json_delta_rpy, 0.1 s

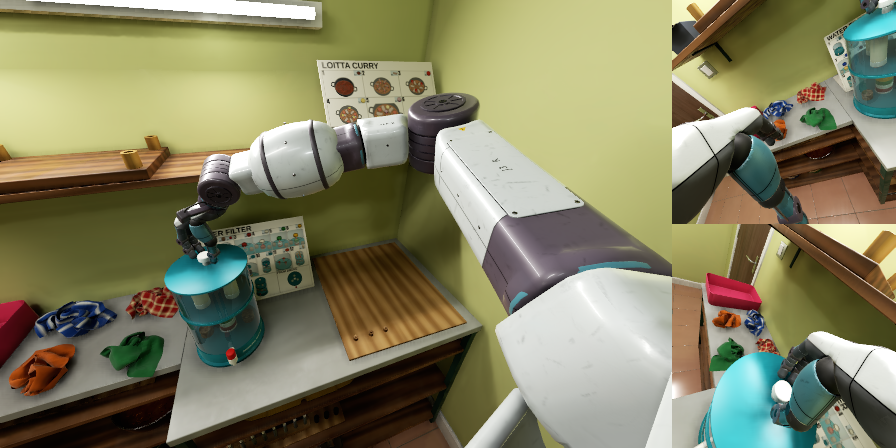R 749 -38 353, 0 0 -100, 87 50 1, 45, tips 21 26 153, 34 91 155, 9 91 155. L 550 372 287, 0 0 -100, -100 0 0, 119, tips 21 13 152, 30 -130 154, 6 -130 154. Base. Head -33 31. Camera 119 -49 761, 72 -47 -52, -55 -84 0

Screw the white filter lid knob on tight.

{"right": {"grip": 0.31, "thumb": {"thumb_x": 0.0, "thumb_y": 3.0, "thumb_z": 0.0}, "index": {"index_x": 0.0, "index_y": -3.0, "index_z": 0.0}, "middle": {"middle_x": 0.0, "middle_y": -4.0, "middle_z": 0.0}}}
